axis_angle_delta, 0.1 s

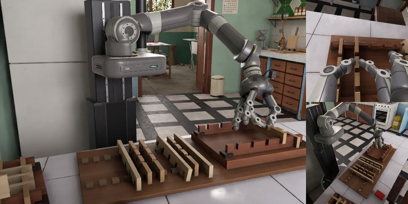R 608 269 100, 57 -24 -78, -28 -96 9, 5, tips 0 -15 175, 30 98 176, 0 13 177, -30 98 175. Base. Camera 1189 -522 415, -83 50 -26, 51 86 0

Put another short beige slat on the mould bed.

position: 0.1 -0.1 -0.2; rotation: -0.53 0.78 -0.32 0.1; gripper: 0.0; thumb: 0.0 2.8 -1.5; middle: 0.0 -4.2 -2.6
base: 0.0 0.0 0.0
